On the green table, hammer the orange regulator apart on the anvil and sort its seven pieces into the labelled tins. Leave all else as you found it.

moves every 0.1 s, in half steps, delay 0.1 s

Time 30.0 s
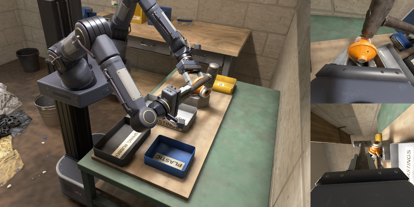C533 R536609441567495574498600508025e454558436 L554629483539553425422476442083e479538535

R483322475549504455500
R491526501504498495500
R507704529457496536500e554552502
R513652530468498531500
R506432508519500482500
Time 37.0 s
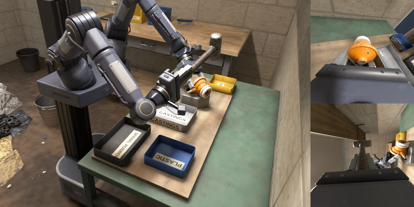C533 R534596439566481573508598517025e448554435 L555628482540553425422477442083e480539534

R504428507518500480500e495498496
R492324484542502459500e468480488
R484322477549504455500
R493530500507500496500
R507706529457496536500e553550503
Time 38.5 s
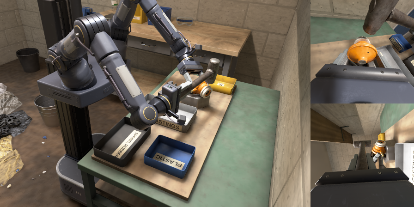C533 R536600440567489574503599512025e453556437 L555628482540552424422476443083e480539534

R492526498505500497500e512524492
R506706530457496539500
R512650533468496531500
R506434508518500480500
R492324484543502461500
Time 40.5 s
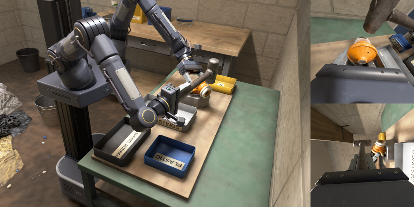C533 R535610441566497575498600506025e453558436 L555628482540552424422476442083e480539534

R492326484545502460500
R485324474549502455500
R493528500503498498500e511520495
R507704529455496538500e551542511
R511646531470498530500
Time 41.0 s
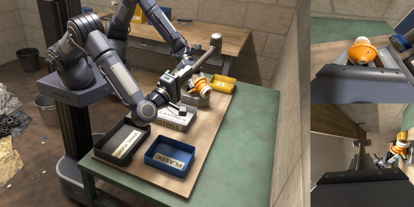C533 R534597439565479573510598519024e449556434 L555628481540552425422477442083e480539534

R506434508520500479500
R492324484545500460500
R485326474547502456500
R492528498503500498500e512518497
R506706530455496538500
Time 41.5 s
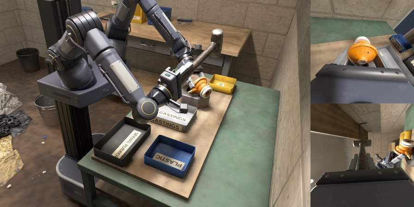C533 R534584438563467570518594528025e448554434 L555628481540552424422476442083e480539534

R512650533467496530500
R506430508518500480500
R493324486545502460500
R483300471556504450500e464480490
R483376475540502466500e480496492
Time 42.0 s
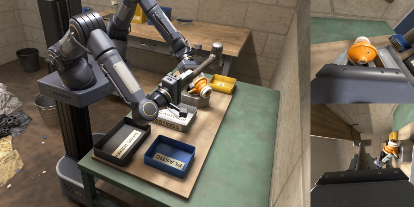C533 R535588439564473572514596524025e450555435 L555628481540552424422476442083e480539534

R493452490
R499490503505500494500
hold
hold
hold
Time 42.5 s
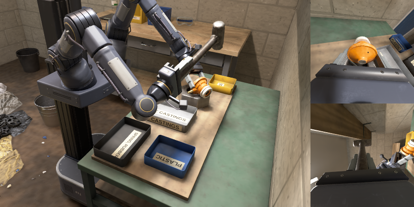C533 R534579437563464569520593531025e447553435 L555628481540552424422476442083e480539534

hold
R511638527474494522500
R516752542445490544500e568564507
R512672533466492532500
R503428508519500478500
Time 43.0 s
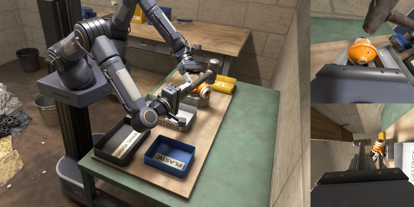C533 R536611441565497576498600506025e454559435 L555628482540552424422476442083e480539534

R487324487545502460500
R480322477551502454500
R492528498505498497500e513524494
R512708525457496539500e555546513
R516648528468498531500e538528513
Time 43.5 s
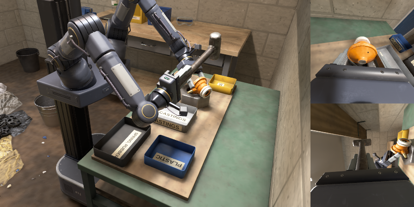C533 R534596439563478574510598520025e450556434 L555628481540552425422477442083e480539534

R506436508518500480500
R488324486546502457500
R480322477549502455500
R492526498503500498500e510520493
R511704524455496538500e554546512
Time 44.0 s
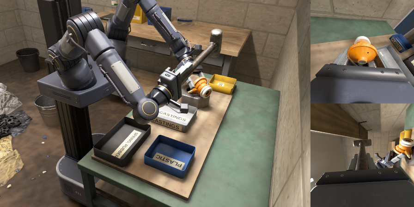C533 R534584438561467572518594528025e449555435 L555628482540552425422476442083e480539534

R516652528468496531500e541532511
R504434509520500479500
R488324489545502460500
R480324477549504455500
R493528497503498498500e509522496
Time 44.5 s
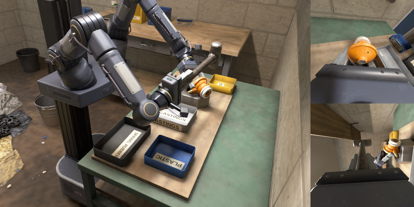C533 R535588440563473573514596523025e451555436 L555628481540552424422476442083e480539534

R511704524455494538500 L498502504
R516648528470496530500
R504436509520500479500
R488324489545502460500e462470494
R478298474556504450500e460472491
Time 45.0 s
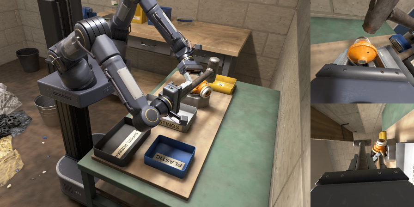C533 R536600441564486576505599514025e453558436 L555628481540552424422476443083e480539535

R481374479541502465500e477492491
R493454493e494504495
hold
R501490504507500493500
R500512507505500494500
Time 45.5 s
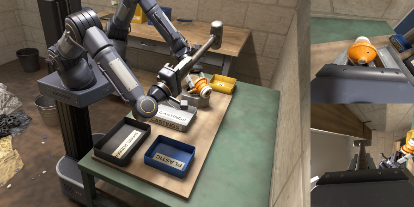C533 R533579437561463570520593531025e447553435 L555628481540552424422476442083e480539534

R511638524476496521500
R519744535448494545500
R515652529470496527500e540536509
R504432507521502478500
R489322488547504459500
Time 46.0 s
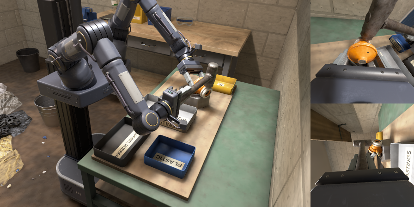C533 R536609441564493576500600510025e455560435 L555628482540552424422476443083e480539534

R480324477549504455500
R491524497503498498500e508518497
R511704524457494539500
R518650526468496531500
R506434508520502479500
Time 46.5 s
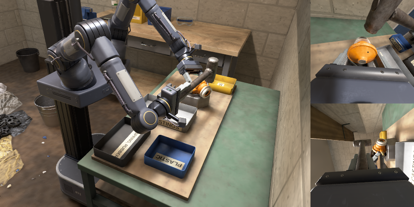C533 R535611441564496577498600507025e454560435 L555628482540552424422476442083e480539534

R488324489545504460500
R480322477549502455500e464476493
R493522497502498496500e512518499
R512708525454496539500e554548512
R516650528468496531500e534530511
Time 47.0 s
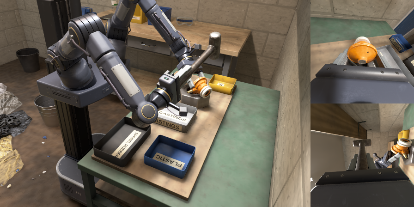C533 R534597439563478574510597520025e450556434 L555628481540552425422477442083e480539534

R506432508521500481500
R489324488547500459500
R480326477549502455500
R492524498502500496500e509518496
R511704524455496538500
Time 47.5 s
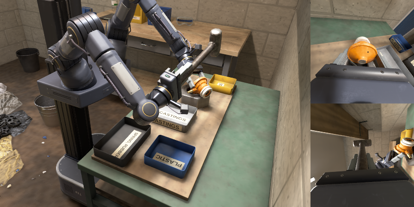C533 R533584438561465571519594530025e449556434 L555628481540552424422476442083e480539534

R516654528468496531500
R506438508519500482500
R488324489547504459500e463468496
R478300474553504450500e458470492
R479378480540500466500
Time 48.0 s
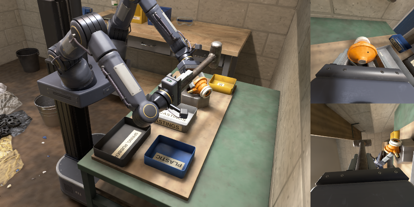C533 R535588439563472572515596525025e451556435 L555628482540552424422476442083e480539534

R492452491
hold
hold
R514636527473496521500
R521750539445494544500e564558512
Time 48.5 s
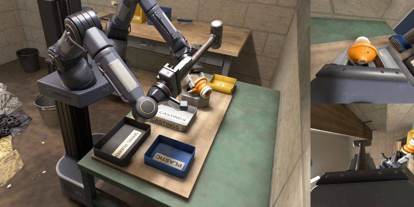C533 R533580437561463570520593531025e447554434 L555628481540552424422476442083e480539534

R517666529467496530500e542536512
R504432507520500479500e489492502
R487324487545502460500
R480326477549502455500
R493524497504500495500
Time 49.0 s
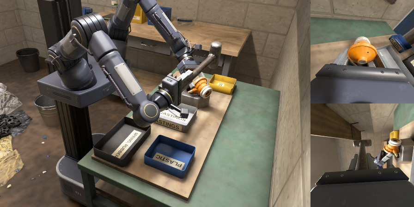C533 R535588439563472573514596524025e451556436 L555628482540552424422476443083e480539534

R514706524455496538500e551546511
R516652528466496532500e537526516
R504426509520500479500
R488324489547502459500
R479326476551504454500
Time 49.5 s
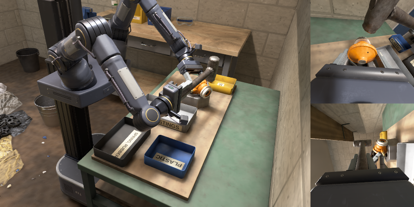C533 R536599441564485576506599515025e454558436 L555628482540552424422476443083e480539535

R492522496505498497500e508516497
R511704524457496539500
R519652528468496531500
R506434508518500480500
R488322489547502456500
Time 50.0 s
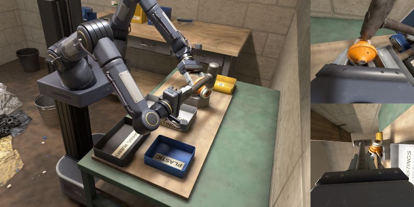C533 R536609441564493576500600510025e455560435 L555628482540552424422476442083e480538534

R478322479549502455500e461476493
R492528498503498498500e510518500
R514708524455496540500e552546513
R518654526468496531500e537530511
R506440508518500480500e489490502
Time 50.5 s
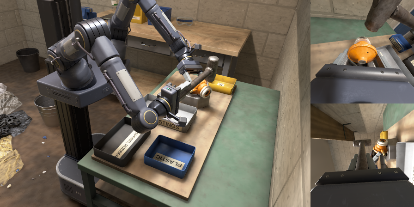C533 R536611440565497576497600506025e454559435 L555628482540552424422476442083e480539534

R486324490548500457500e458472492
R478300474556502450500
R481376479540502466500
R493452493
hold
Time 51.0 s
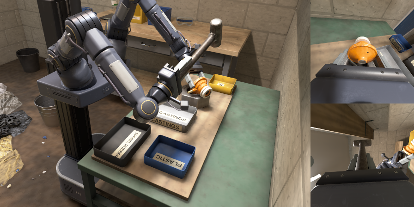C533 R533578437560459569522591534025e448554434 L555628482540552424422476442083e480539534

R501492504
R501512509504498495500
R513640523475496520500
R519750535448494545500e563560511
R512650525472498526500e539534512
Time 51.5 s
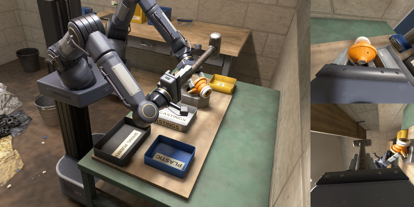C533 R535597439563480575509598519025e450556434 L555628482540552424422476442083e480539534

R502428506523502477500e488490501
R485322486548502457500
R479318476552502452500
R493520497507498496500
R514704524455496538500e549546512
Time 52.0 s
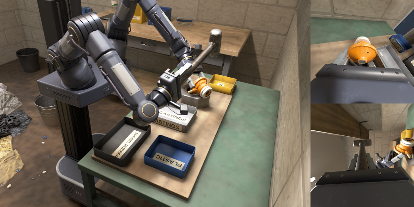C533 R533584438561464571519593530025e449556434 L555628482540552424422476442083e480539534

R518652526466498532500e537526516
R503428508520500479500
R485322488547500459500
R479322476551502454500
R493522497505500497500e505518497
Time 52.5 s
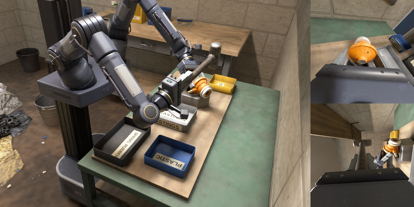C533 R534589439562472573514596525025e451557435 L555628482540552424422476443083e480539534

R514706524455496538500e552548513
R517652529467496530500e538530513
R506432508520500479500
R488322489547502459500
R480324477549502455500
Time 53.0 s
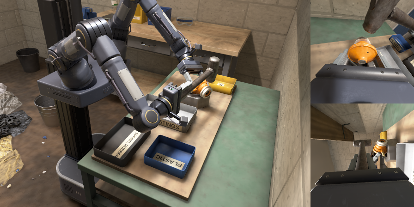C533 R536600441564484575506599515025e454559436 L555628482540552424422476443083e480539534

R493526497503498498500e506518498
R514706524457496539500e552546513
R516648528470496530500e536528514
R504436509520500479500e488490501
R488324489547502456500e458470495
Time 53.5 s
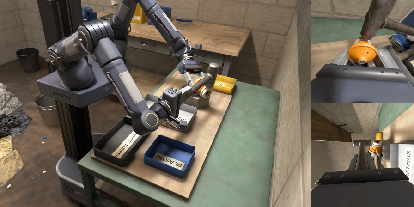C533 R536609441564492576500599510025e456560436 L555628482540552424422476442083e480538534

R478300474556504450500e452474487
R480374477540500466500
R492450491518498483500
R499492503
hold
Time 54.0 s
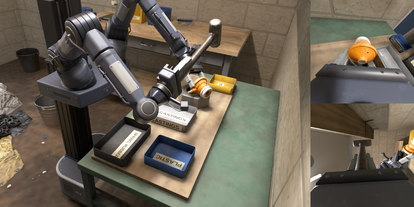C533 R533580437560461570521592534025e448555434 L555628482540552424422476442083e480539534

R501512509505500497500
R514640524474498522500 L496504505
R520746537447496546500e559552513 L496502505
R514644527472498526500e538528513
R503422508526502478500e488490501
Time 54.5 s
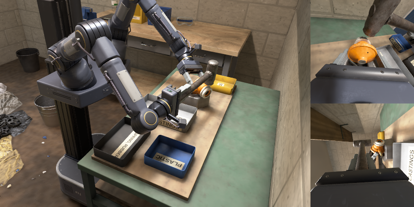C533 R536611440565495576499600507025e454560435 L555628482540552424422476442083e479539534

R488320486547502459500
R481320476552502452500
R493524497504498495500
R512706525455496540500e549544512
R515652529466498532500e537524516
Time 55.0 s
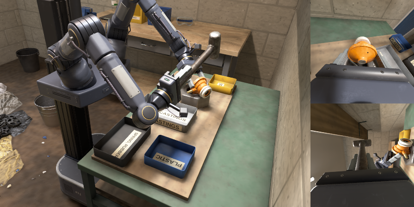C533 R534597439563477574511597521025e450557434 L555628482540552425422477442083e479538534

R504436509520500479500e491490504
R488324486546500457500
R480322475551502454500
R493524497505500497500
R512706525457496539500e548544511
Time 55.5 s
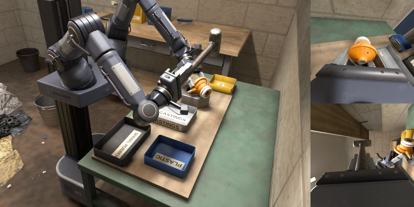C533 R533584438561464571519593530025e449556434 L555628482540552425422476442083e480538534

R515650529468496531500e537526516
R504434509518500480500e489488505
R487324487545502460500
R480324477549502455500
R493522497504498495500
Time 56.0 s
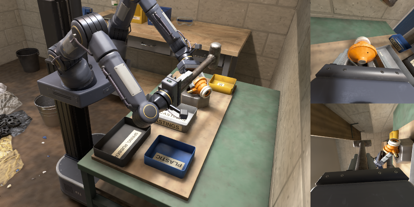C533 R535589439563472573513596525025e451556436 L555628482540552424422476442083e479538535

R512704525457496536500e550548510
R516654528468496531500e539528515
R506434508521500481500e491488504
R488322486545502460500e457468493
R476300472556504450500
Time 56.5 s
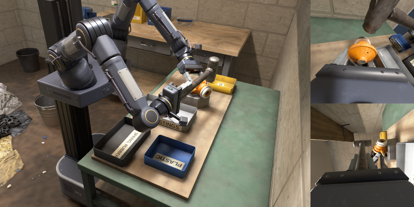C533 R536600441564485575505599516025e454558436 L555628482539552424422476443083e480538535

R480378477540500466500
R492446491519500482500
hold
R501492504
hold
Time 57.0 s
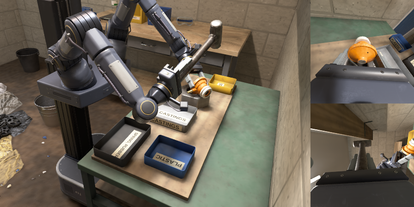C533 R533580437561461569521592533025e447554434 L555628482540552425422476442083e479538535

R499494506509500492500
R503522508502500499500
R511648524471498525500
R514748539447496546500e561550514
R509640528474498525500e537526516
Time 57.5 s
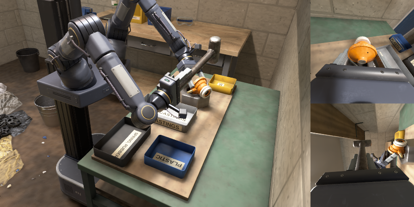C533 R534600439564482574507598517025e450557434 L555628482540552425422476442083e479538534

R506422508525500476500e488490501
R494326485543502461500e457468493
R484318477551504454500
R491520497507498496500
R506704523455494538500
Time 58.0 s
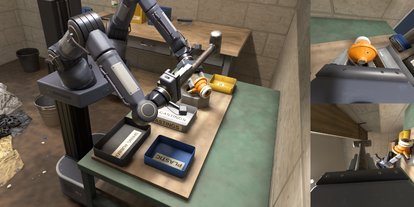C533 R534586438563466570518594529025e449555435 L555628482540552425422476442083e479538534

R512648525467496530500e536526514
R506426508521502478500e492484510
R494326487542504462500e464464500
R485322478549502455500e461480488
R493528497505498497500
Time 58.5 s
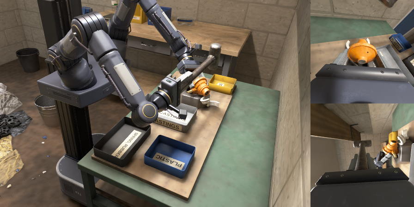C533 R535590439564473572514596524025e451555436 L555628482539553425422476442083e479538535

R507708524457494539500
R511652527468496531500
R506434508518500480500e492486506
R492304491553500450500e465472495
R480324482551500451500e467488486
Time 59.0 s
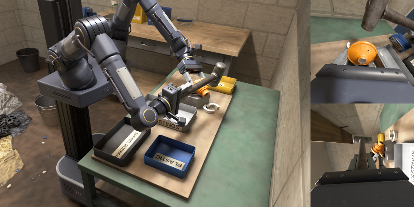C533 R536601440566487574504599514026e453557436 L555628482539553425422476442083e479538535

R492526498505496494500e506526491
R507700524462494533500
R514652527471496529500
R506438508516498482500
R490302492550500449500e464474493
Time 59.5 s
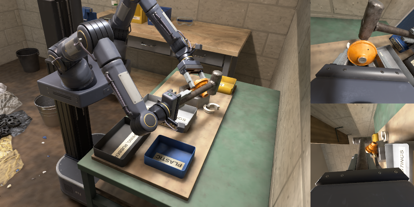C533 R536611440567496574496600508025e455560436 L555628481540552424422476443083e479538535

R480300477553500447500
R484378480537502465500
R493450493
hold
hold
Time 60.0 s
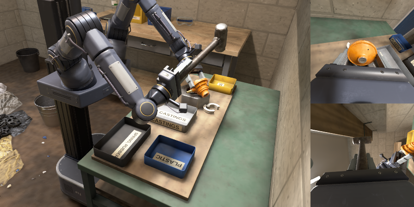C533 R533581436562463569520592533025e448555434 L555628482540552425422476442083e479539534

L497470507
L496438508503498501500e478464535
L497420517502488499500e460454541
L494432531504476499500e449458535
R498488504 L495460547507466500500e444472517
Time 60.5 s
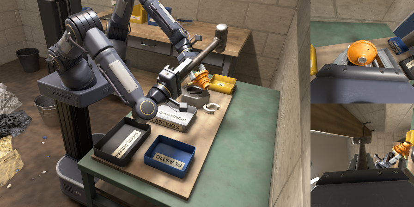C533 R533581437562463569519593532025e447554435 L555617484544554428425477437083e475532540

L495484557507458500500
L492498563509452499500
L489500566509452499500
L489498566509452499500
L489500566509452499500
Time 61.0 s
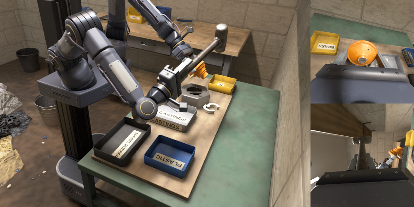C533 R533581437562463569519593532025e448554434 L553614498567559454455483412083e458528541

L489500566512450499500
L487498567512450499500
L487498567509450499500
L486500568509452499500
L485500566512452499500e481518479
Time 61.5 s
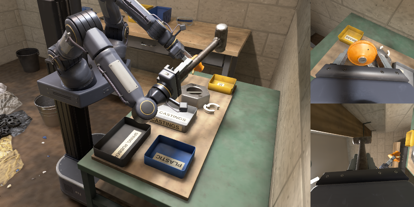C533 R533581437562463569519593532025e448554434 L550614514579561492496492400083e443531535

L485504566512452499500e490520478
L486522558509454499500
L487546548509458499500
L491574533507468500500
L494592519504476499500
